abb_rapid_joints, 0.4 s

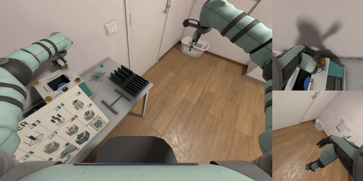R joints 79 59 -55 79 90 -108 99, 620 -322 325, -3 0 -100, 84 -54 -3, 69, tips 12 -2 104, 18 80 105, 3 80 105. L joints 77 51 -76 41 94 -109 141, 598 490 188, 0 0 -100, 12 -99 0, 18, tips 13 -23 104, 18 -54 105, 4 -53 105. Torso joints 307. Base. Head 0 52. Camera 103 0 621, 57 0 -82, 0 -100 0
T_ROB_R: MoveAbsJ [78.8,59.1,-54.7,78.7,89.7,-107.8,99.2], vmax, fine, tool0;
T_ROB_R: g_MoveTo 68.5;
T_ROB_R: Set_thumb [12.1,-1.5,104.0];
T_ROB_R: Set_index [17.9,79.7,105.3];
T_ROB_R: Set_middle [3.3,79.6,105.3];
T_ROB_L: MoveAbsJ [77.2,51.2,-76.5,41.5,94.2,-109.2,140.6], vmax, fine, tool0;
T_ROB_L: g_MoveTo 17.7;
T_ROB_L: Set_thumb [13.0,-23.3,103.9];
T_ROB_L: Set_index [17.5,-54.4,104.9];
T_ROB_L: Set_middle [3.6,-53.0,104.8];
Set_torso [306.8];
Set_base [0.0,0.0,0.0];
Set_head [0.0,51.5];

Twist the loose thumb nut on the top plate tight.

T_ROB_R: MoveAbsJ [78.9,59.2,-54.7,78.7,89.8,-107.9,99.3], vmax, fine, tool0;
T_ROB_R: g_MoveTo 68.6;
T_ROB_R: Set_thumb [12.2,-2.0,104.2];
T_ROB_R: Set_index [18.0,80.4,105.3];
T_ROB_R: Set_middle [3.3,80.2,105.3];
T_ROB_L: MoveAbsJ [75.5,60.5,-78.3,58.1,88.4,-97.6,127.6], vmax, fine, tool0;
T_ROB_L: g_MoveTo 3.0;
T_ROB_L: Set_thumb [14.9,-42.3,97.9];
T_ROB_L: Set_index [17.6,-41.5,100.9];
T_ROB_L: Set_middle [3.9,-46.7,102.8];
Set_head [-0.1,51.4];
